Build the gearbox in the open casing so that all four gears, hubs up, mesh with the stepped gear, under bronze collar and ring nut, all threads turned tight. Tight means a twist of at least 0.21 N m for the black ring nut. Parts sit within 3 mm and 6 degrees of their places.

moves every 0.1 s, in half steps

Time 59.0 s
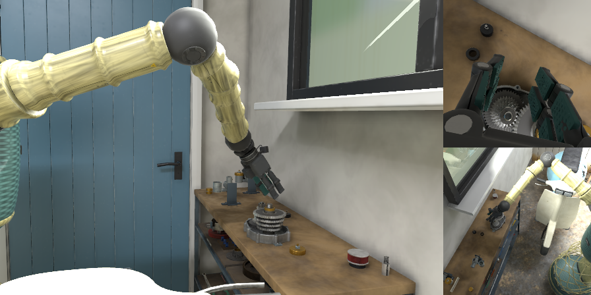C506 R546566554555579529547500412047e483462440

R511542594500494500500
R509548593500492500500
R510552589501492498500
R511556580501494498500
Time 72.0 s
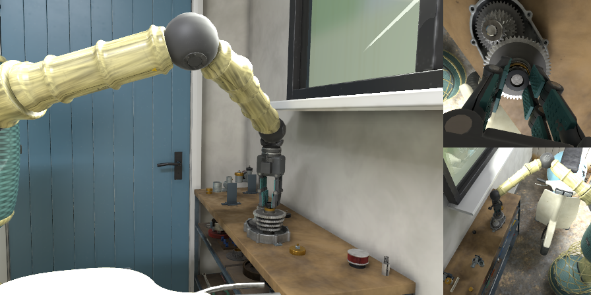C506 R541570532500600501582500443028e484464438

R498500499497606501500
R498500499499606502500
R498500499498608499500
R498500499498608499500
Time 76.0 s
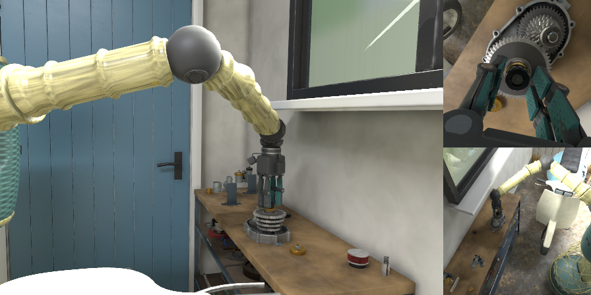C506 R541570532500600500572500570040e485472434

R499500502502396501500
R498498499502396501500
R498498499500396500500
R499500502500408500500
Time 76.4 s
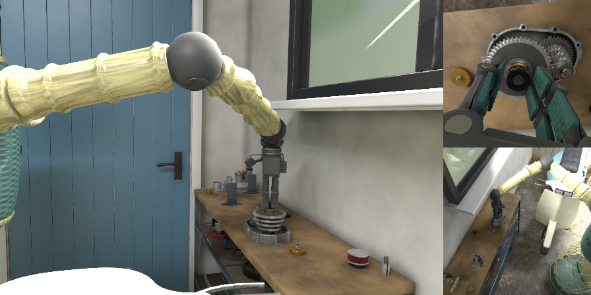C506 R541570532500600500501500600040e486476432

R499500502500424500500
R499500502500454500500
R497498501500482500500
hold
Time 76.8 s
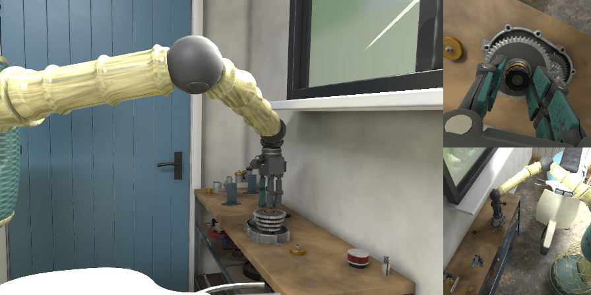C506 R541570532500600500464500593040e486477431

R499498502500500500479
hold
hold
R498500499
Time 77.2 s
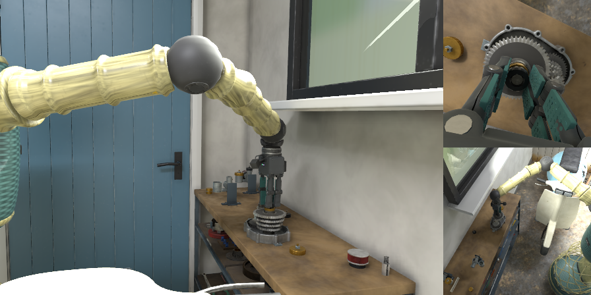C506 R541570532500600500464500593029e486477431

R498500499500502500500
R498500499500520500500
R498500499500546500500
R498500499498572499500
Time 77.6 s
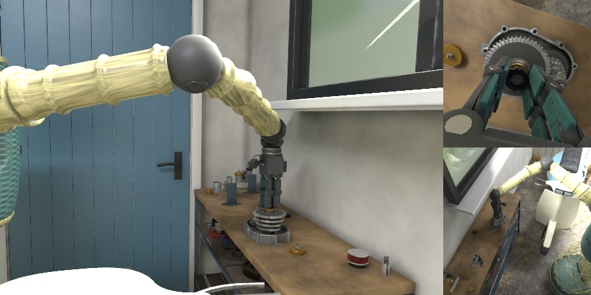C506 R541570532500600500480500598028e486476432

R498500499498592499500
R498500499500602500500
R498500499500604500500
R498500499498604499500
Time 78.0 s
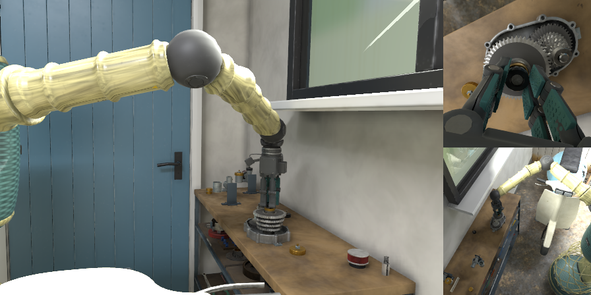C506 R541570532500600500550500587028e485474433

R498500499498604499500
R498500499500606500500
R498500499500606500500
R498500499498604499500
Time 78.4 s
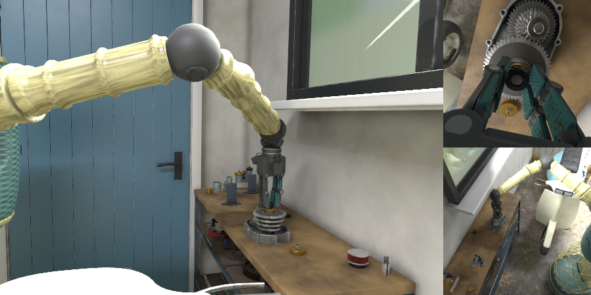C506 R541570532500600501597500526028e485470434

R498500499498604499500e494474515
R498500499498604499500
R498500499498606499500
R498500499500606500500
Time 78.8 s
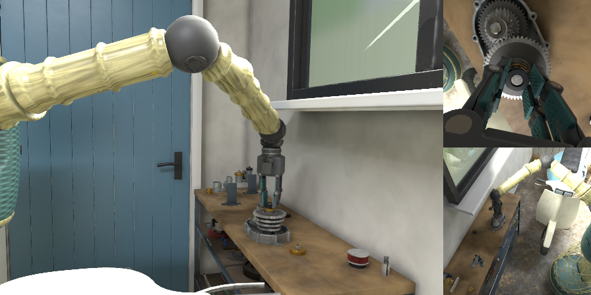C506 R541570532500600500587500450028e484465437

R498500499498604499500
R498500499498604499500
R498500499498606499500
R498500499498608499500
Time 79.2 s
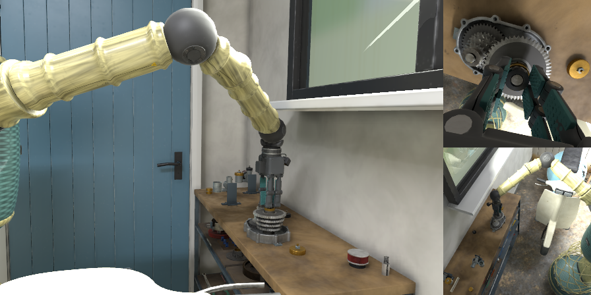C506 R541570532500600501526500403028e483461441

R498500499498610499500
R498500499498610499500e490466529
R498500499500608500500
R498500499499608502500
